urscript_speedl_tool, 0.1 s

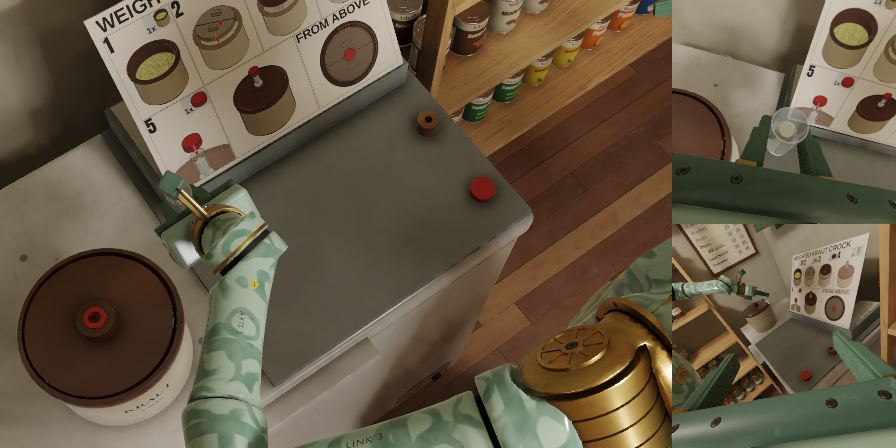R 449 955 693, -97 21 -14, -10 19 98, 110. L -180 1049 504, -46 65 60, 79 -1 61, 31. Base. Camera 2133, 1 91 41, 100 -2 0

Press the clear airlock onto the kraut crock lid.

speedl(in_tool([0.000, 0.000, 0.000, 0.00, 0.00, 0.00]), a=5) # right
rq_move(0) # right
speedl(in_tool([0.011, -0.236, -0.049, 0.00, 0.00, 0.00]), a=5) # left
rq_move(254) # left
set_base([0.000, 0.000, 0.00])
